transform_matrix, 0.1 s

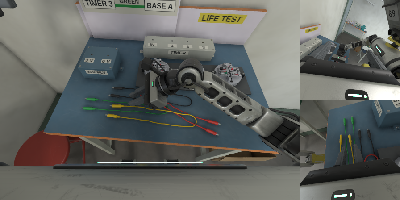R 334 58 61, 1 77 -64, 100 -1 0, 22. L 341 171 369, -2 -100 -7, -98 1 22, 110. Base. Head 0 60. Camera 106 0 453, 50 0 -87, 0 -100 0
right matrix: 0.011 1.000 0.010 0.334 0.642 -0.015 0.767 0.058 0.767 -0.002 -0.642 0.061; gripper: 0.022
left matrix: 0.216 -0.976 -0.024 0.341 -0.073 0.009 -0.997 0.171 0.974 0.217 -0.070 0.369; gripper: 0.110
base: 0.000 0.000 0.000
head: 0.001 1.052

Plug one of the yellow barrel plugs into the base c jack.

right matrix: 0.011 1.000 0.010 0.334 0.642 -0.015 0.767 0.069 0.767 -0.002 -0.642 0.056; gripper: 0.014
left matrix: 0.216 -0.976 -0.024 0.341 -0.074 0.009 -0.997 0.171 0.974 0.217 -0.070 0.369
head: -0.001 1.050
